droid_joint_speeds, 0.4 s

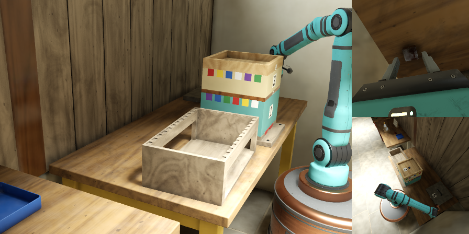R joints 68 -1 118 0 62 -40, 267 -504 56, 0 0 -100, 46 89 0, 60. Camera 673 1708 609, 7 -94 -32, -100 -9 3

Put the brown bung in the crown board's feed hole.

[0.00, 0.05, 0.07, 0.00, -0.12, 0.02, 0.46]
